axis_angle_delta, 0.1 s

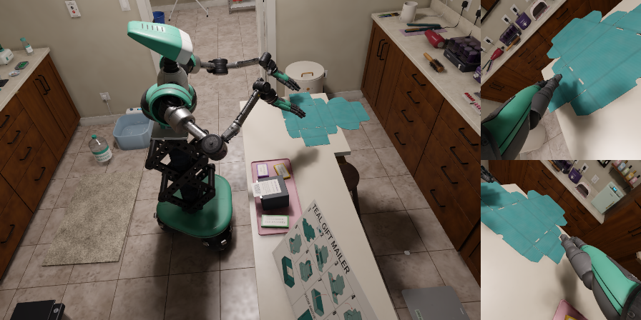R 543 -209 1044, -5 0 -100, 99 14 -5, 30, tips 56 103 74, 27 143 97, 5 154 102, -18 145 97, -40 123 85. L 599 176 946, -9 0 -100, -100 2 9, 29, tips 57 -103 74, 26 -140 101, 4 -153 102, -18 -145 97, -40 -123 85. Base. Camera 350 -1490 2007, -1 73 -68, 99 -6 -8

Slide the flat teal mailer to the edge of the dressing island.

right position: 2.3 1.4 -4.4; rotation: -0.14 0.21 -0.97 2.1; gripper: 3.0; thumb: 0.0 0.1 0.0; index: 0.0 0.0 0.0; middle: 0.0 0.0 0.0; ring: 0.0 0.0 0.1; little: 0.0 0.0 0.0
left position: 5.1 -0.4 -2.8; rotation: 0.00 0.01 1.00 1.5; gripper: 2.8; thumb: 0.0 -0.1 0.0; index: 0.0 -0.3 -0.4; middle: 0.0 0.0 0.0; ring: 0.0 0.0 0.0; little: 0.0 0.0 0.0
base: 0.0 0.0 0.0
